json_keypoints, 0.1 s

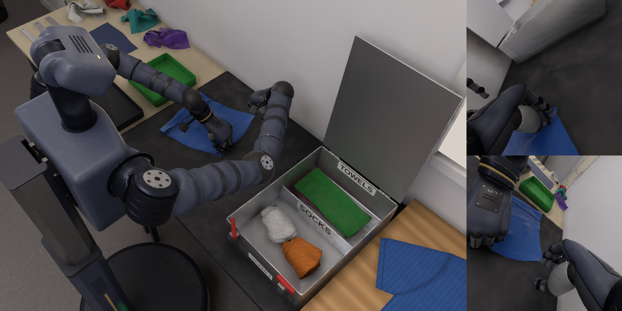R 647 0 898, 7 0 -100, 12 99 0, 29, tips 15 25 124, 21 69 125, 4 69 125, -12 70 121, -28 72 109. L 484 31 818, 1 0 -100, -39 92 0, 0, tips 16 -38 125, 25 -53 127, 5 -51 125, -13 -47 122, -28 -49 109. Base. Camera -147 -738 2062, 41 45 -79, 73 -68 -1
{"right": {"points": [638.7, 0.6, 1017.9, 643.9, -24.5, 898.1, 650.0, 24.5, 898.3], "thumb": [14.8, 24.9, 124.5], "index": [20.8, 69.3, 125.5], "middle": [4.4, 69.2, 125.0], "ring": [-12.4, 69.9, 121.5], "little": [-27.8, 72.0, 109.2]}, "left": {"points": [482.7, 31.1, 937.6, 479.9, 40.3, 817.6, 487.6, 21.8, 817.7], "thumb": [15.8, -37.7, 125.4], "index": [24.9, -52.9, 126.5], "middle": [4.7, -50.6, 124.8], "ring": [-12.7, -47.5, 121.6], "little": [-27.9, -49.4, 109.2]}, "base": [0.0, 0.0, 0.000]}

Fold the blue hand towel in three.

{"right": {"points": [639.3, 0.7, 1017.8, 644.5, -24.5, 898.0, 650.6, 24.8, 898.1], "thumb": [14.9, 24.5, 124.5], "index": [20.7, 69.1, 125.6], "middle": [4.3, 69.1, 125.4], "ring": [-12.4, 69.8, 121.5], "little": [-27.7, 71.9, 109.1]}, "left": {"points": [482.2, 31.8, 933.3, 478.7, 41.3, 813.3, 486.4, 22.9, 813.3], "thumb": [18.8, -73.7, 108.4], "index": [18.7, -32.1, 117.5], "middle": [4.9, -42.7, 121.2], "ring": [-12.4, -47.2, 122.0], "little": [-27.8, -49.4, 109.2]}, "base": [-0.1, 0.0, 0.000]}
